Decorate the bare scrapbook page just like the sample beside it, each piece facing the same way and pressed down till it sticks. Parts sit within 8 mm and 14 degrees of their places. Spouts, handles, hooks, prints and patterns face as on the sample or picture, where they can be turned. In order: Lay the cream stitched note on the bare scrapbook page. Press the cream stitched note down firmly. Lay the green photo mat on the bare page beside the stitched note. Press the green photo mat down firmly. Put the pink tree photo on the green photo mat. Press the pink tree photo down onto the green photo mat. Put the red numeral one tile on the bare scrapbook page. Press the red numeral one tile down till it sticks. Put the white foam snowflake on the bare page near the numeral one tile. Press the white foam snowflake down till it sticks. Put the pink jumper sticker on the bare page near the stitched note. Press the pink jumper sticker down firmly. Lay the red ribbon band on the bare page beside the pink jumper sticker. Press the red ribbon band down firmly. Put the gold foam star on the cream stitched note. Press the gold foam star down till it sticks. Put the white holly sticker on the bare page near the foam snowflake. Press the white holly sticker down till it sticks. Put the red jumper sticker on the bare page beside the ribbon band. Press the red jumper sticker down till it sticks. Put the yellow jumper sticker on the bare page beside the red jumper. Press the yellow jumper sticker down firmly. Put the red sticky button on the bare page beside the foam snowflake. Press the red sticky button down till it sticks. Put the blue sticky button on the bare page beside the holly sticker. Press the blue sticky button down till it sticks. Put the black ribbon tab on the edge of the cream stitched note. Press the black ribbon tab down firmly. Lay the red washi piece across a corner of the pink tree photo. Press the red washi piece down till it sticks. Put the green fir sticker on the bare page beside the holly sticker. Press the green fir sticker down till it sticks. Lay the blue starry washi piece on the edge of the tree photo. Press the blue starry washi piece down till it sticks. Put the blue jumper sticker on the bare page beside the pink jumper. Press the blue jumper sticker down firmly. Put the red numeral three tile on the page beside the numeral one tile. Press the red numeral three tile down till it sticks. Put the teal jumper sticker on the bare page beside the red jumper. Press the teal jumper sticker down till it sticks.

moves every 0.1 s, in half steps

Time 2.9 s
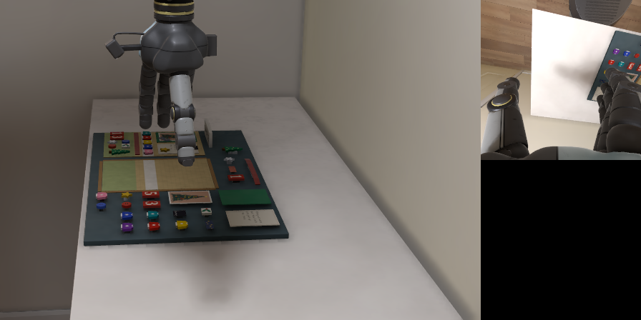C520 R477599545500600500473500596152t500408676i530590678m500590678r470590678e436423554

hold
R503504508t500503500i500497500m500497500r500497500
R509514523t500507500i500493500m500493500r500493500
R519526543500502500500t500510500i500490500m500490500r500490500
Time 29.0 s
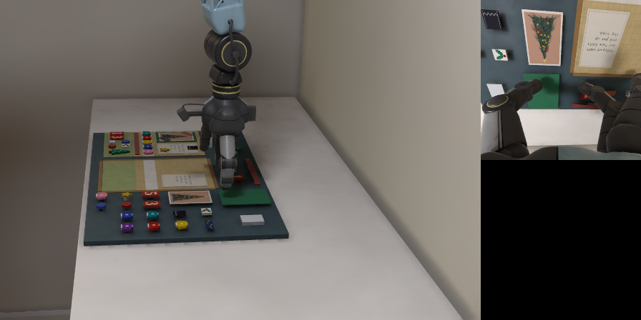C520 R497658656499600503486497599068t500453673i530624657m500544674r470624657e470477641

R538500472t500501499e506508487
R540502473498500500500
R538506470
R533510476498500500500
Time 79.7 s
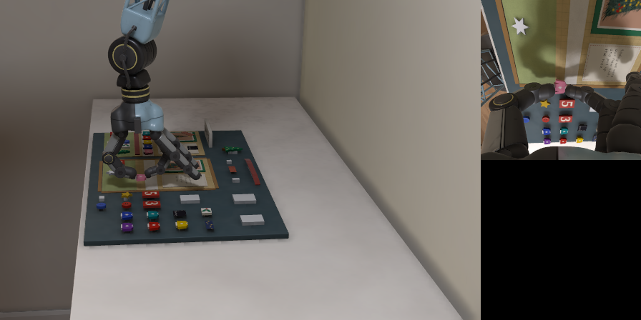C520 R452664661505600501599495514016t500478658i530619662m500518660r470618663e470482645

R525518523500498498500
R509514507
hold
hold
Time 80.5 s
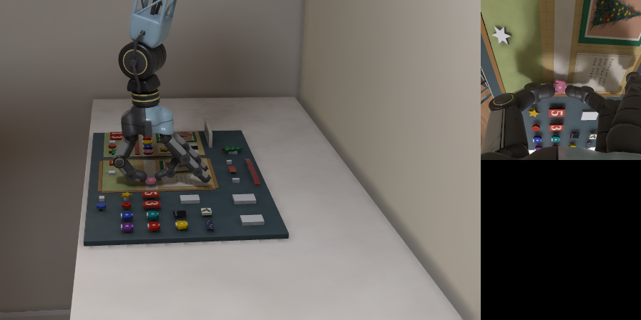C520 R456667664506600501599494515016t500478658i530619662m500518660r470618663e469484649

R502512500
R502512500r500502498
Rt500501500m500499500r500501499
Rt500499500m500501500r500501500
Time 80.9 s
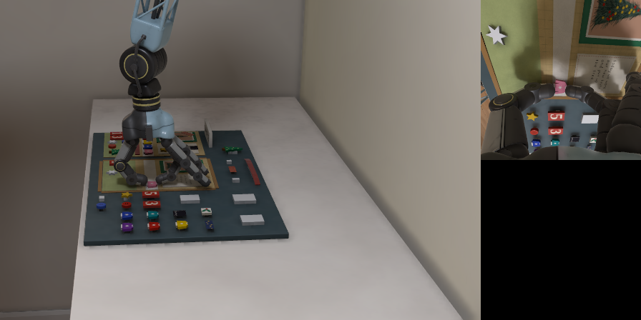C520 R456669664506600501599494515016t500478658i530619662m500518660r470616664e469487649

hold
Rt500498500m500502500
Rt500497500i500503498m500504500r500504497
Rt500498500i500504496r500505496
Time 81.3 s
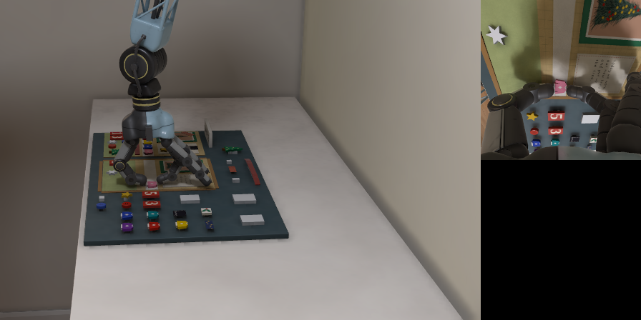C520 R456669664506600501599494515021t500476658i530621661m500520660r470620661e469487649

Rt500499500i500504496r500505496
Ri500502498r500503497
Ri500503497
Ri500503497
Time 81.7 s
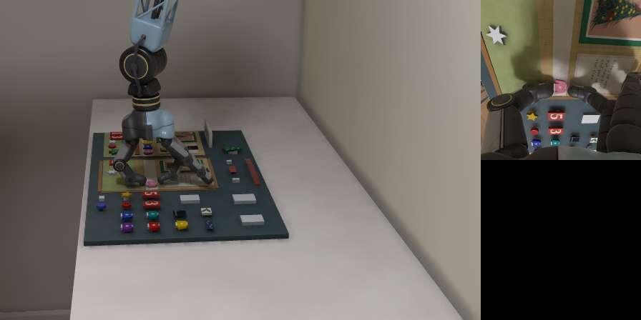C520 R456669664506600501599494515023t500475658i530620662m500522660r470623658e469487649

Ri500503497
Ri500503497r500501499
Rt500501500i500503497
R500496498i500503497
R500490500t500502500i500508493m500498500
R498490500t500505500m500495500e503494488
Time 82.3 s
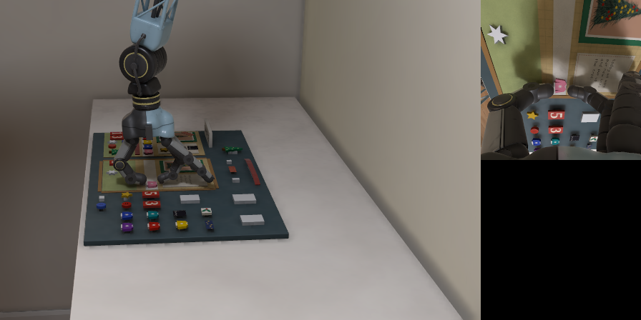C520 R456668664506600501599494515023t500476658i530616665m500522660r470625657e469486649

R498492502500500498500m500495500e506496483
Rt500504500m500495500e503500490
R500500502500500498500t500504500m500495500e500504500
R498502500m500495500e500504502
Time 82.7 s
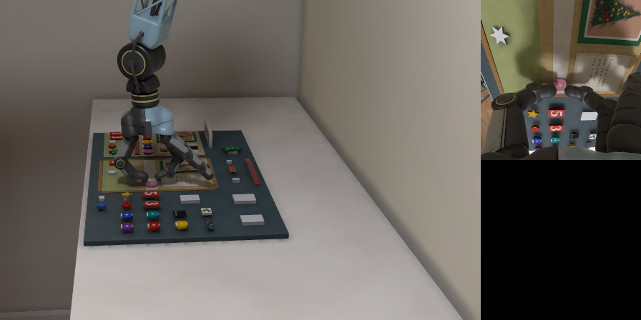C520 R456667664507600501599493514013t500480658i530621660m500516660r470625657e470485647

R498502500t500504500m500495500e500502502
Rt500504500m500495500e500504500
R500502500t500505500m500495500
R500504500t500505499m500495499
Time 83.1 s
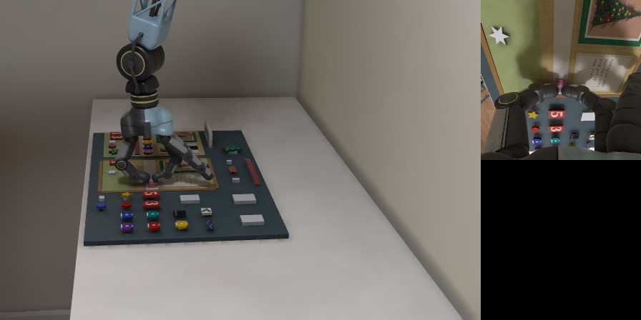C520 R456667664508600501599492514003t500484659i530621660m500510660r470625657e470486647

R500504500t500505499
R500508500t500505499m500498500
R498514500t500500499i500502498m500499499r500499501
R498520500m500498499r500497502
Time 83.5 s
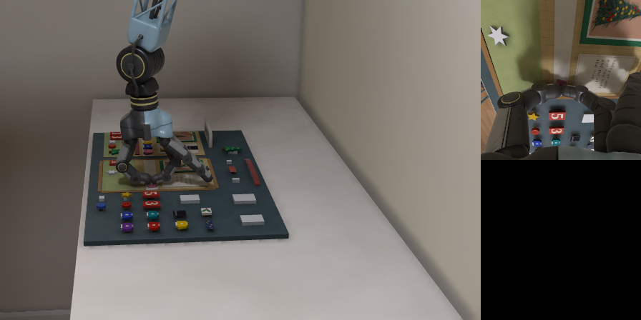C520 R456669664508600501599492514000t500489657i530621660m500508660r470624657e470487647

R500526500i500501499r500497503
R500524500t500499502r500497502
Rr500498502
hold
hold
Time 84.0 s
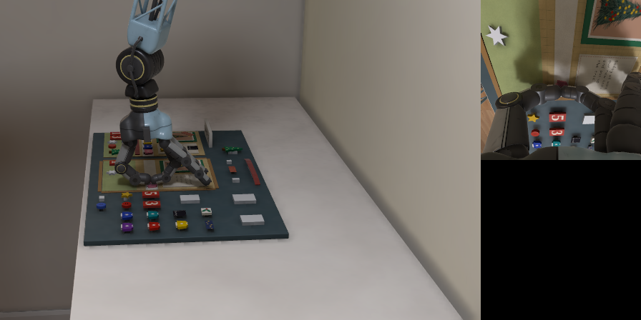C520 R455669664508600501599492514000t500489654i530620661m500508657r470621660e470488647

R502506500i500504497m500498502
R504490500t500497504i500505496m500501503r500502499
R512476503t500493503m500508502r500504497
R523466507t500490501m500512500r500503497
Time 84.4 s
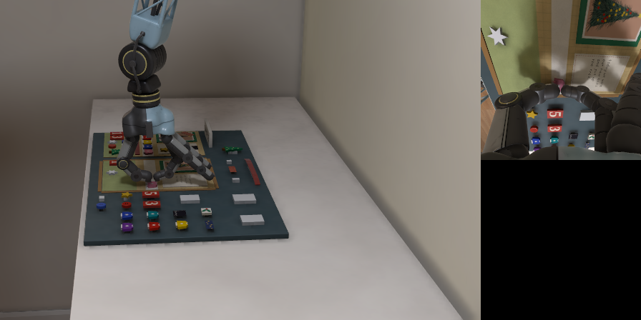C520 R457667665508600501599492514001t500486658i530623658m500510660r470623659e469485648

R551470514i500502498m500510500
R578480524500500502500
R593492530500500504500
R599496530
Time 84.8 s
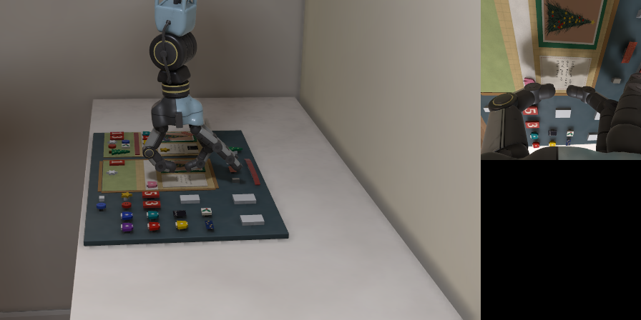C520 R472662669506600501599494514018t500478658i530623659m500520660r470624657e464478658

R599498530500500502500
R601500531
R601500531
R599500530498500500500
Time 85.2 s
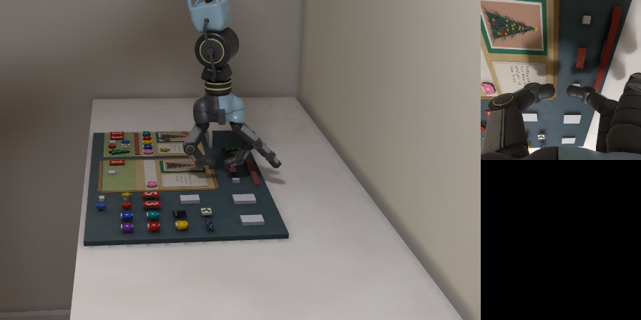C520 R496662677504600501599496514019t500478658i530623659m500520660r470624657e456483673

R593502528
R583506526500500500500
R562510520
R539514511500500500500
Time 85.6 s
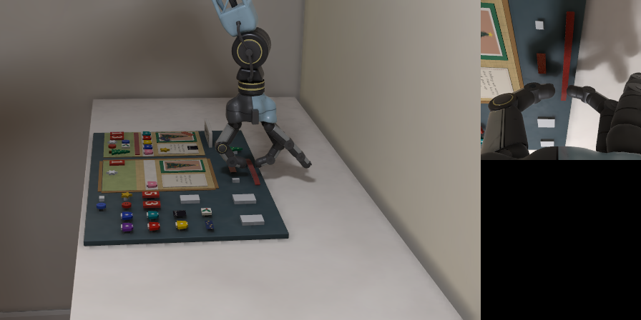C520 R512664682503600500599497514019t500478658i530623659m500520660r470624657e453493680

R518508504
R504504500
hold
hold
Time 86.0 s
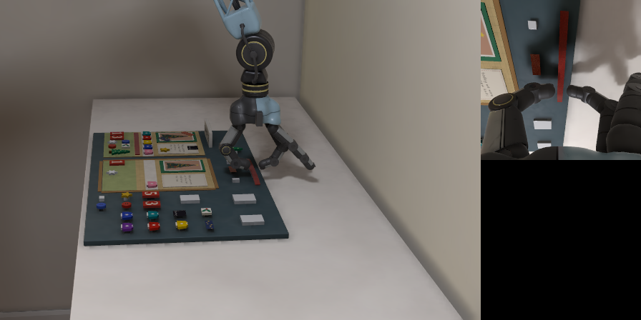C520 R513665682503600500599497514019t500478658i530623659m500520660r470624657e453496680

R500512500
R502524498e502522502
R500526498e500524500
R500520498e502520498
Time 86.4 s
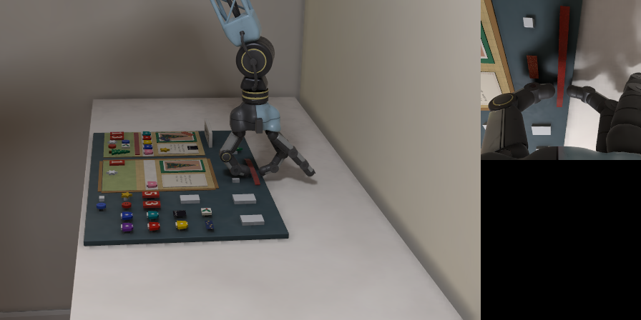C520 R513669682503600500599497514019t500478658i530623659m500520660r470624657e453500680

R500510500e504510499
Re500502500
hold
Rt500503500i500502498m500498500
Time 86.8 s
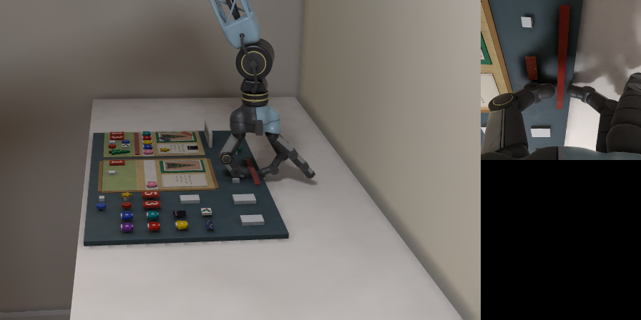C520 R514670682503600500599497514019t500478658i530623659m500520660r470624657e453501680

R500500498t500506500m500495500
Rm500495500
Rt500504500m500495500
Rt500498500m500495500
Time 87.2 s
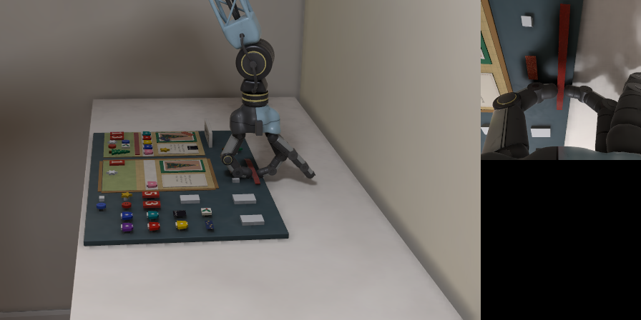C520 R514670682503600500599497514009t500483658i530622660m500515660r470624657e453501680

Rm500498500
Rt500501499i500501499m500498498r500498502
Ri500499501m500498498r500494505
Rt500503499i500497502m500497498r500493506
Ri500497502r500492506
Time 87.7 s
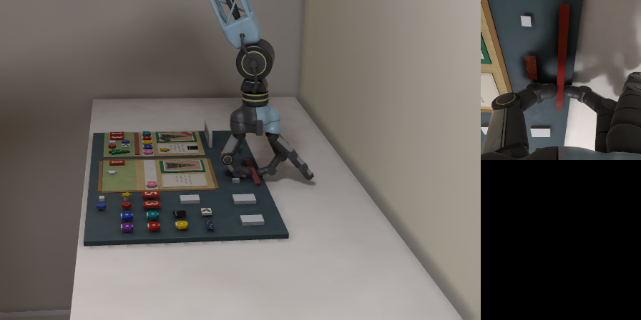C520 R514670682503600500599497514008t500482658i530620661m500514660r470620661e453501680

Ri500498502r500492506
Ri500494504
Rr500496503
Ri500496503
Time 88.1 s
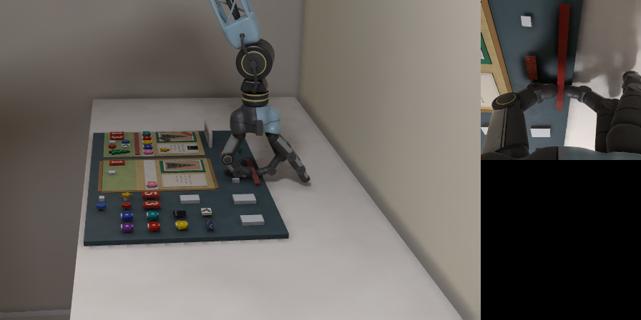C520 R514670682503600500599497514008t500482657i530613666m500514660r470612667e453501680

R500498500i500497502
R500494500
R500492500
R500494500
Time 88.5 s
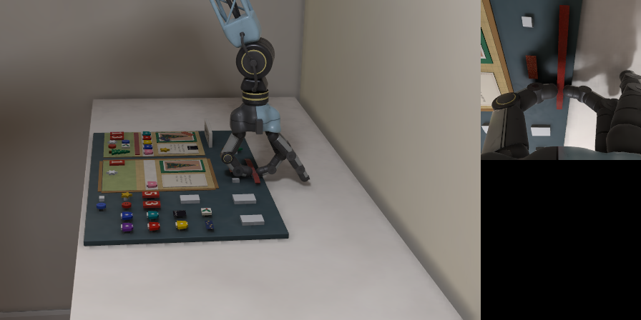C520 R514669682503600500599497514008t500482658i530611668m500514660r470611667e453500680

R500494500r500499500
R500492502
R500492502t500501500
R500492502m500498499
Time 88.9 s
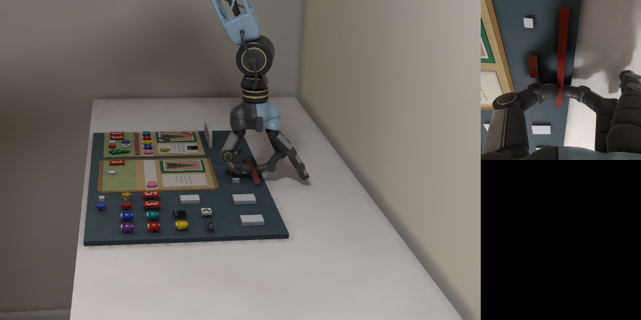C520 R514668682503600500599497514005t500483657i530611668m500512659r470610668e453499680

R500492502
R500486504
R497470512
R495452524t500501500
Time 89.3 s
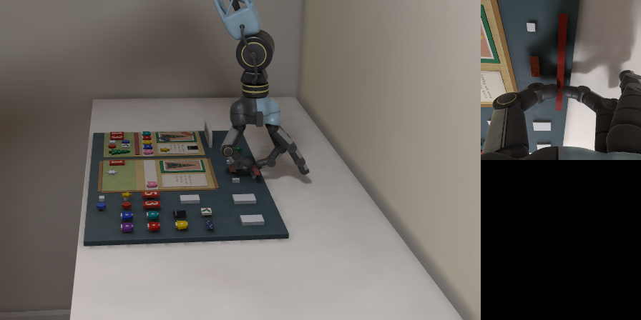C520 R514665683503600500599497514005t500484657i530611668m500512659r470610668e452495681

R496430536
R493418541500500500500m500498500e464436534
R491422541
R482436534t500502499
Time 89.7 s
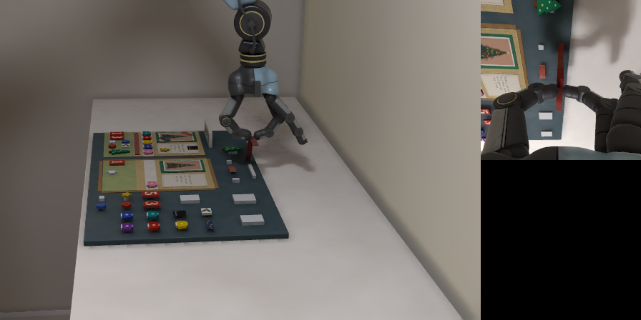C520 R512648692504600501599496514004t500484658i530611668m500512660r470610668e446482687

R459456521
R432474510m500497499
R409488505
R399496500
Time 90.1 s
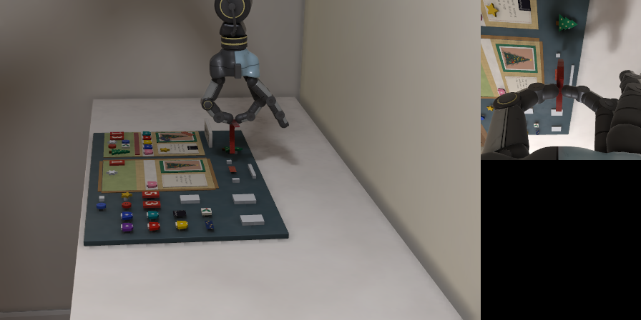C520 R501641695504600501599496514003t500484657i530611668m500511660r470610667e440471689

R394500497
R394500497
R394500497
R394500497
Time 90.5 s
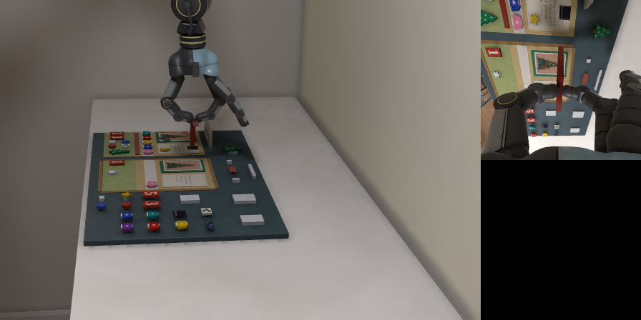C520 R475641695504600501599496514003t500484657i530611668m500511660r470610667e437462689

R394500495
R398500495
R404504496
R418508498
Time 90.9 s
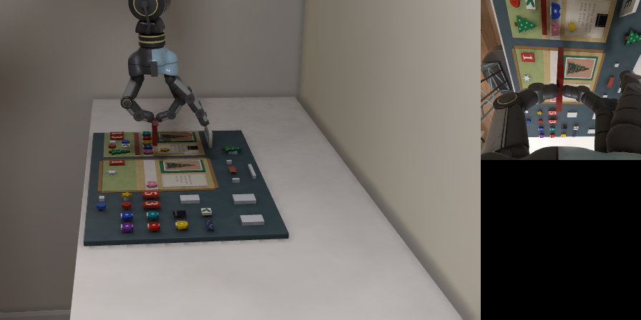C520 R453642694504600501599496514003t500484657i530611668m500511660r470610667e438458685

R446514499
R472518499
R490514499
R498506500
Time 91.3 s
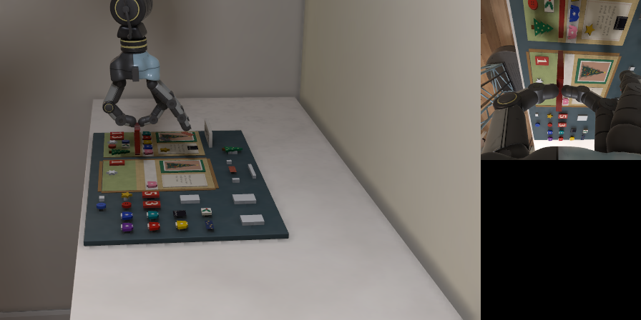C520 R445645694504600500599496514003t500484657i530611668m500511660r470610667e441460684

hold
hold
R503510488e523512479
R505524474t500501500i500501499r500501500e543524463
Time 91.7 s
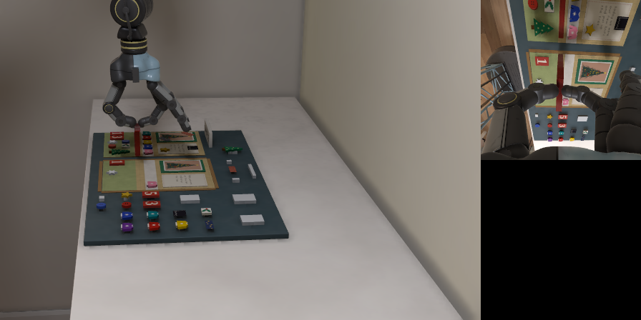C520 R445645694504600501599496514003t500484657i530611668m500511660r470610667e442461683

R507540457i500502499r500502499e559542447
R509550447i500503498m500498499r500503498e569556434
R507556446i500503498r500503498e564560435
R506554452i500503498m500499499r500503498e553560442
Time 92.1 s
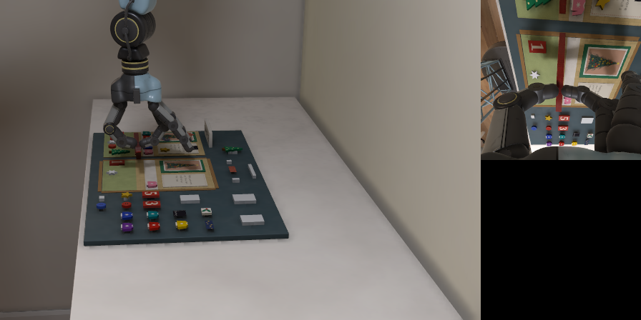C520 R447654684503600500599497514003t500484658i530613666m500511660r470613666e455472671

R505552460r500503498e542558453
R504548466i500502498
R503536476r500502499
R502526482i500502499
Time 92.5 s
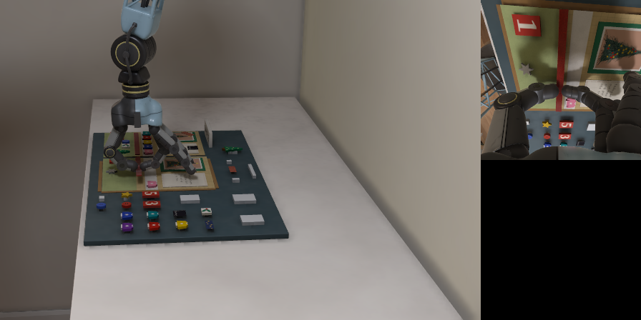C520 R448665676503600500599497514003t500484658i530615664m500511660r470616664e462483663

R501518488r500501499
R501514494
R500510498i500502498
hold
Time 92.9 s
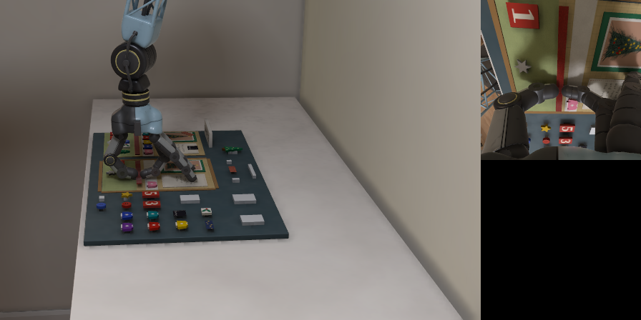C520 R448669674503600500599497514003t500484658i530618663m500511660r470617663e464487661

hold
hold
Ri500503498m500499500
Rt500499500i500501499m500499500
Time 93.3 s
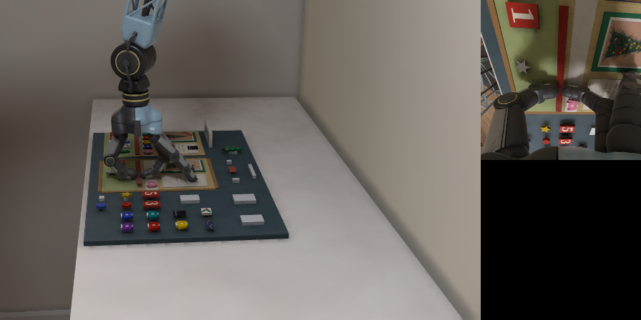C520 R448670674503600500599497514003t500484658i530616664m500511660r470617663e464487661

Rm500501500
hold
Rt500498500i500499501m500502500
Rt500497500i500498502m500503500
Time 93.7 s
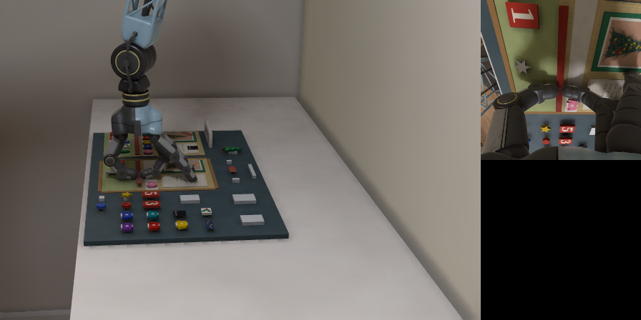C520 R448670674503600500599497514004t500484657i530617664m500511659r470617663e464487661

Rt500493500i500500501m500508500
Rt500492501i500504496m500510501r500504497
Rt500492501i500507494m500506501r500506496
Rt500494501i500504497r500506495
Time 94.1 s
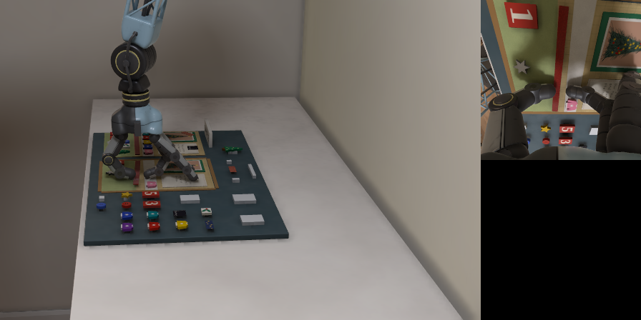C520 R448669674503600500599497514016t500479657i530615665m500519660r470619661e464487661

Rt500496501i500509492
Ri500505496m500499500r500502498
Rt500500501i500505496
Ri500504496
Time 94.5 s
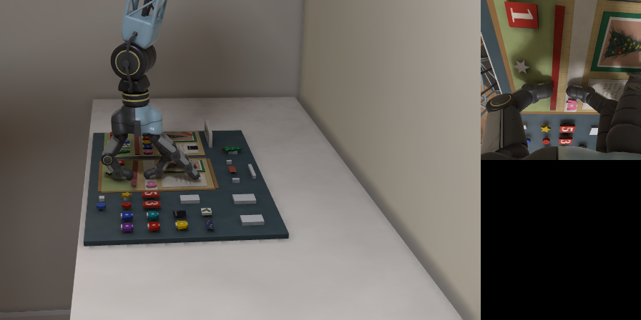C520 R448670674503600500599497514021t500474658i530622659m500519660r470624657e464487661

Rt500501500i500502498
R504498500t500502500i500503497
R508498501i500504496
R512498501t500503500
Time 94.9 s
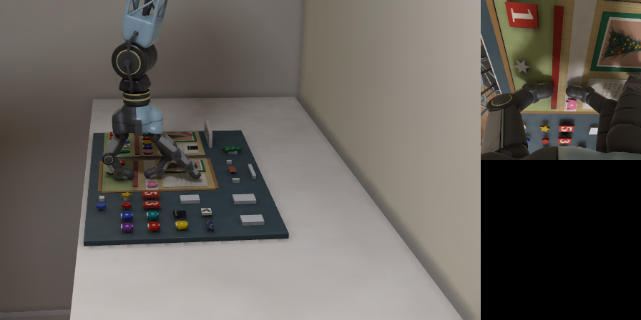C520 R449669674503600500599497514020t500475659i530622660m500519660r470624657e464487661

R514498502500500498500t500503499
R512498501t500499499i500503497m500505500
R508500501
R506500501i500503497m500504500
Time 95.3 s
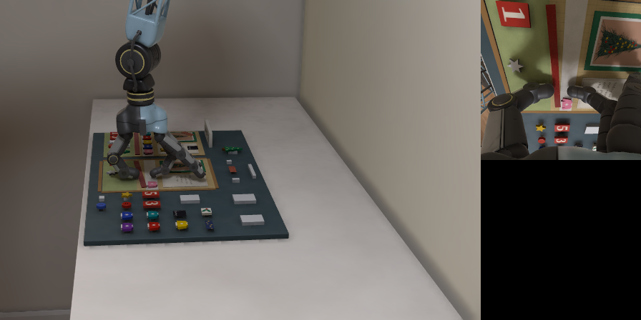C520 R451669674504600501599496514021t500476658i530622660m500521660r470624657e463486661

R506500501t500496500m500504500
R506500501t500497500m500502500
R506500501t500495500i500503497m500505500
R508498501t500498500m500502500
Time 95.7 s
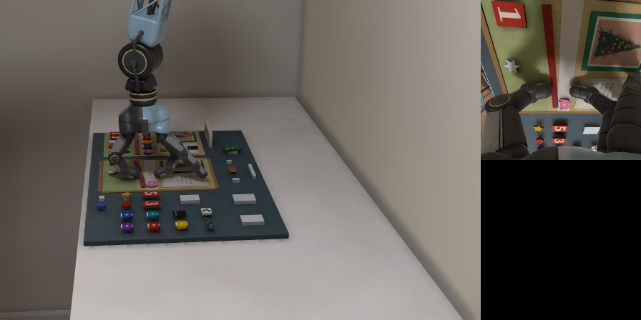C520 R452669674504600501599496514030t500472658i530621661m500526660r470624657e463486662

R508498501t500495500m500505500
R506500499t500498500i500503497m500502500
R506500499t500495500m500504500
R506498501t500498500i500503497m500501500
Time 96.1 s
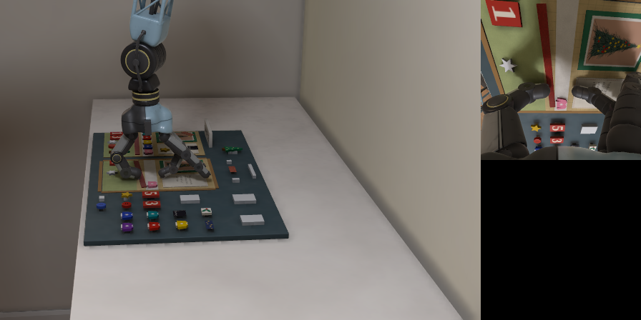C520 R454669674504600501599496514038t500469657i530619662m500530660r470624657e463486662

R506494501t500495500i500503497m500504500
R506492501t500498501i500503497m500502500
R508492501t500495503i500503497m500505502
R508492501t500498500m500501500
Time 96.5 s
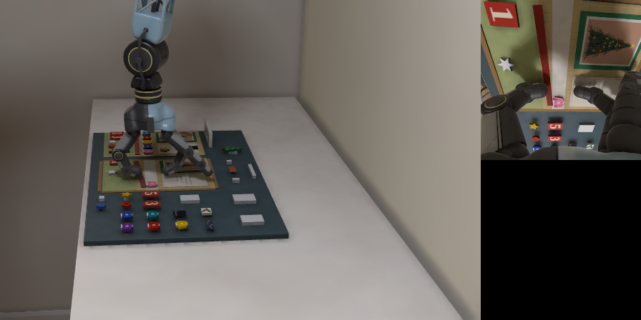C520 R455668675504600501599496514045t500465658i530617664m500533661r470624657e462484663

R508492501t500496504m500504504
R508492501m500503503
R508494501t500494509m500506508
R504496500m500506508
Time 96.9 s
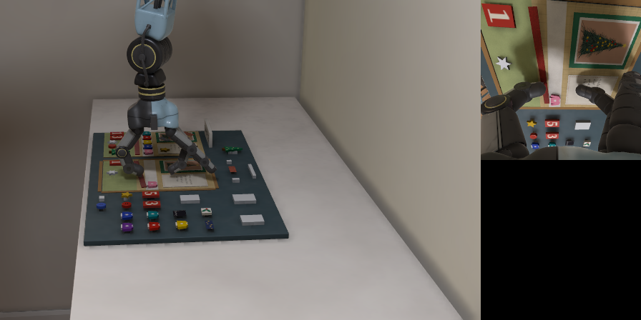C520 R457666675504600501599496514053t500461662i530616665m500537664r470624657e462482664

R502498500i500506495m500504506
Rt500499502
Rt500498501
Rt500498500i500505496
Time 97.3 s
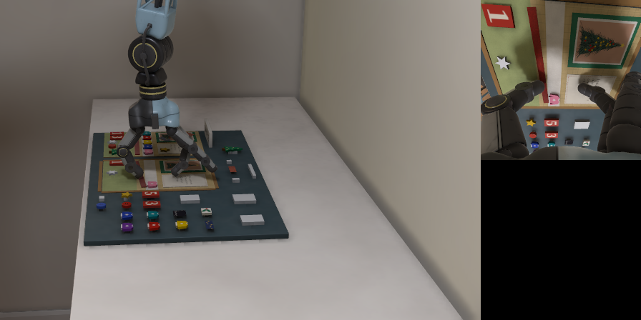C520 R458666675504600501599496514061t500458669i530618663m500542671r470624657e461482664

R496500500t500500498i500505496
R492500499t500500499i500505496
Ri500504496
R496500498t500499501
